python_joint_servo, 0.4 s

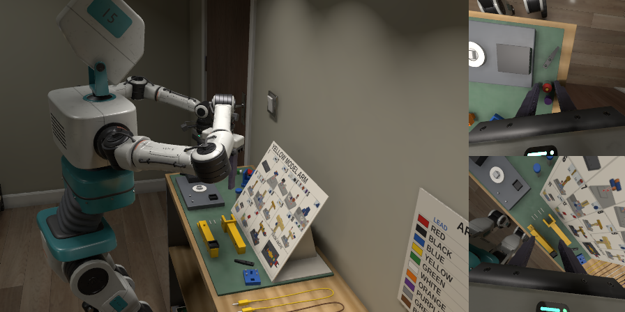R joints 110 68 -92 124 -74 100 32, 354 -282 1006, 0 0 -100, 43 -90 0, 62. L joints 88 28 -100 80 91 -79 52, 529 151 835, 0 0 -100, 1 100 0, 40. Torso joints 338. Base. Camera -361 -1463 1706, 50 77 -40, 85 -53 3
right.servo_j([1.918, 1.181, -1.598, 2.156, -1.293, 1.737, 0.556])
right.gripper.move(0.062)
left.servo_j([1.542, 0.495, -1.750, 1.401, 1.580, -1.375, 0.900])
left.gripper.move(0.040)
torso.move(0.338)
base.move(0.000, 0.000, 0.000)

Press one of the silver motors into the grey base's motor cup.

left.servo_j([1.539, 0.494, -1.750, 1.400, 1.578, -1.373, 0.909])
left.gripper.move(0.012)
